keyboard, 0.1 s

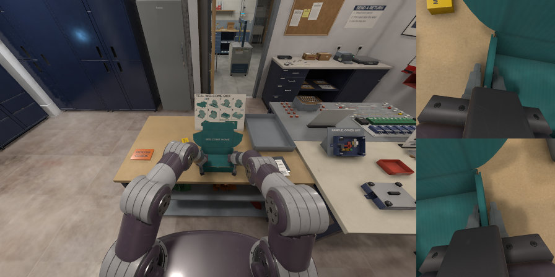R 174 754 593, 6 78 63, 100 -6 -2, 18. L -52 754 600, -4 76 65, 100 6 -2, 20. Base. Camera 1644, 0 69 72, 100 0 0

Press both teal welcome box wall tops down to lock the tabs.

R> f2 x1 L> x1
